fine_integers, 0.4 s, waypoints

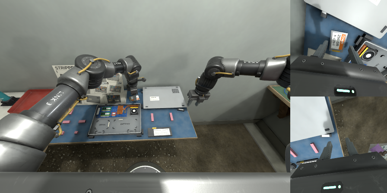R 520 -318 89, 0 0 -100, 4 -100 0, 43. L 633 85 42, 0 0 -100, -98 -21 1, 66. Base. Head 0 50. Camera 127 0 642, 64 0 -77, 0 -100 0
52006,-31847,8941,31370,625,-43,4327,63337,8485,4208,24390,-19707,-24,6583,0,0,0,16,8772

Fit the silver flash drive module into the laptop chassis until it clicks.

51996,-31831,8927,31363,623,-43,4327,63751,8453,1402,24845,-19224,-114,6583,9,0,4,21,8761
